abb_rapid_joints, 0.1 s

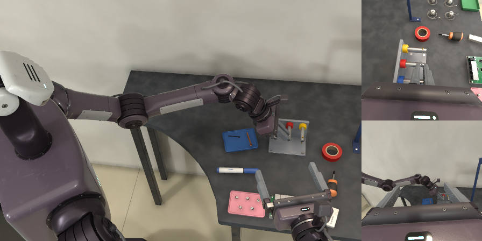R joints 18 70 6 98 -56 53 -118, 511 -281 1204, 31 95 -7, 95 -31 -9, 110. L joints 49 -4 -21 49 -41 -52 24, 722 -29 888, 47 -37 -80, -63 -78 0, 7. Torso joints 731. Camera 163 -643 2042, 21 58 -79, 88 -46 -11
T_ROB_R: MoveAbsJ [17.8,70.0,5.6,97.5,-56.4,53.1,-118.4], vmax, fine, tool0;
T_ROB_R: g_MoveTo 110.0;
T_ROB_L: MoveAbsJ [48.9,-3.6,-20.7,49.3,-40.9,-52.1,24.0], vmax, fine, tool0;
T_ROB_L: g_MoveTo 7.1;
Set_torso [730.8];

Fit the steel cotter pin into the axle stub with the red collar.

T_ROB_R: MoveAbsJ [17.8,70.0,5.5,97.5,-56.3,53.1,-118.4], vmax, fine, tool0;
T_ROB_L: g_MoveTo 21.6;
